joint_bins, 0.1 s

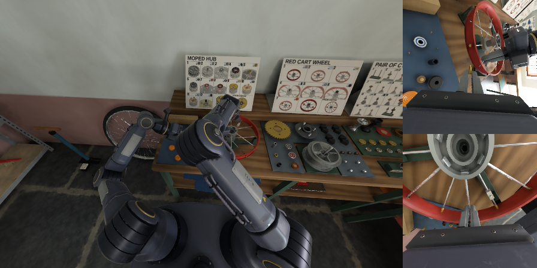R joints -58 74 -76 86 64 82 38, 482 -14 80, -14 24 -96, -87 -50 0, 2. L joints 57 101 109 107 -81 83 32, 470 109 103, 13 -77 -62, -32 -63 71, 8. Torso joints 479. Base. Head 5 52. Camera 49 8 678, 61 5 -79, 9 -100 0

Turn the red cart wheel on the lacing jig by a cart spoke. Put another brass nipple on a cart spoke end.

129 128 128 128 129 128 128 0 132 128 121 137 124 121 105 0 129 128 128 128 128 128
